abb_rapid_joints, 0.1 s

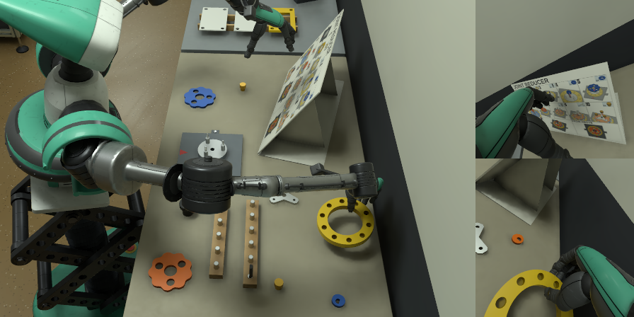R joints -57 134 45 54 154 -57 -66, 653 -362 71, 0 -1 -100, 64 77 -1, 19, tips 15 30 124, 20 65 125, 4 64 125, -12 58 121, -28 61 109. L joints 124 22 -80 87 77 -94 63, 555 8 300, 0 0 -100, -100 0 0, 96, tips 15 12 123, 21 -106 124, 4 -106 125, -13 -107 122, -28 -104 102. Torso joints 191. Base. Camera 141 -1041 1051, 21 67 -72, 95 -30 0
T_ROB_R: MoveAbsJ [-57.2,134.1,45.1,53.8,153.5,-57.2,-65.9], vmax, fine, tool0;
T_ROB_R: g_MoveTo 18.9;
T_ROB_R: Set_thumb [15.2,30.5,124.4];
T_ROB_R: Set_index [20.0,64.6,125.2];
T_ROB_R: Set_middle [3.9,64.2,124.5];
T_ROB_R: Set_ring [-12.0,58.3,121.3];
T_ROB_R: Set_little [-27.9,61.2,109.3];
T_ROB_L: MoveAbsJ [123.7,21.8,-79.6,86.8,76.5,-94.2,63.3], vmax, fine, tool0;
T_ROB_L: g_MoveTo 96.0;
T_ROB_L: Set_thumb [15.1,12.0,123.1];
T_ROB_L: Set_index [21.1,-105.7,124.2];
T_ROB_L: Set_middle [4.0,-106.2,125.3];
T_ROB_L: Set_ring [-12.5,-106.9,121.6];
T_ROB_L: Set_little [-28.1,-104.4,102.2];
Set_torso [191.1];
Set_base [0.0,0.0,0.0];

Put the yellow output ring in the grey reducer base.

T_ROB_R: MoveAbsJ [-61.8,136.0,46.7,49.9,153.9,-58.2,-66.7], vmax, fine, tool0;
T_ROB_R: g_MoveTo 3.9;
T_ROB_R: Set_thumb [17.5,61.4,111.2];
T_ROB_R: Set_index [19.8,46.2,118.5];
T_ROB_R: Set_middle [4.3,57.0,122.2];
T_ROB_R: Set_ring [-11.7,56.7,120.7];
T_ROB_R: Set_little [-27.8,61.2,109.4];
T_ROB_L: MoveAbsJ [119.5,22.7,-81.0,88.5,74.6,-91.9,64.4], vmax, fine, tool0;
Set_torso [215.0];
Set_base [0.1,0.0,0.0];
